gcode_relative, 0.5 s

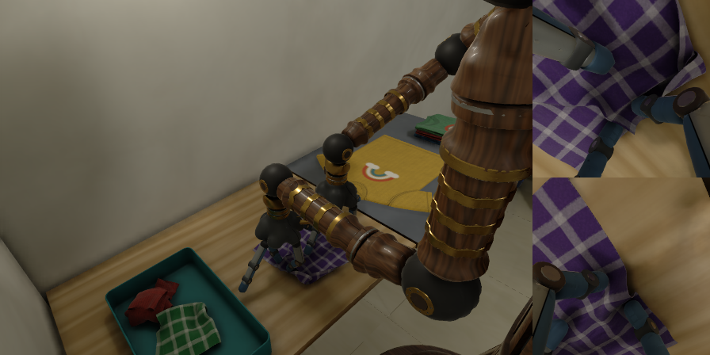R 489 -5 18, 0 0 -100, -98 -19 0, 32, tips 0 -33 178, 146 0 157, 0 18 178, -146 0 157. L 497 207 18, 1 0 -100, -100 -9 -1, 21, tips 0 29 178, 146 0 157, 0 -11 179, -146 0 157. Base. Camera -43 625 778, 67 -48 -57, -63 -78 -8

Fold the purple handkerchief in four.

T1 G91 G1 X0.1 Y0.6 Z0.8 A0.0 B0.0 C0.0 S25.0
T1 M100 (middle) -0.5 -8.1 -0.3
T2 G91 G1 X-0.5 Y0.0 Z0.8 A0.0 B0.0 C0.0 S5.4
T2 M100 (thumb) 0.0 -7.4 -2.7
T2 M100 (index) -2.0 0.0 1.5
T2 M100 (middle) 0.0 13.9 -5.4
T2 M100 (ring) 1.5 0.0 1.5
